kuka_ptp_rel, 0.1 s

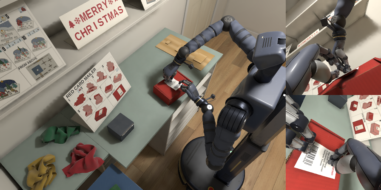R joints 102 27 -119 98 98 -34 -3, 519 -23 943, -1 -9 -100, 37 93 -8, 0, tips 13 48 121, 21 44 123, 6 49 123, -13 51 122, -27 52 109. L joints -10 13 -51 121 84 42 -96, 424 -7 978, 92 -14 -37, -36 8 -93, 18, tips 14 -31 124, 24 -64 125, 6 -65 126, -10 -40 66, -21 -40 60. Torso joints 718. Base. Camera 82 852 2033, 37 -48 -79, -79 -61 0

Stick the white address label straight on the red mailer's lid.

R: PTP_REL {A1 -0.12, A2 -0.02, A3 0.07, A4 -0.19, A5 0.16, A6 -0.06, A7 -0.24}
R: SET_thumb({thumb_x -2.4, thumb_y -7.9, thumb_z 4.9})
R: SET_index({index_x 0.9, index_y 3.9, index_z 2.9})
R: SET_middle({middle_x 0.2, middle_y 2.1, middle_z 2.0})
L: PTP_REL {A1 0.06, A2 -0.05, A3 0.06, A4 -0.09, A5 0.10, A6 -0.05, A7 -0.02}
L: GRIP(19.9)
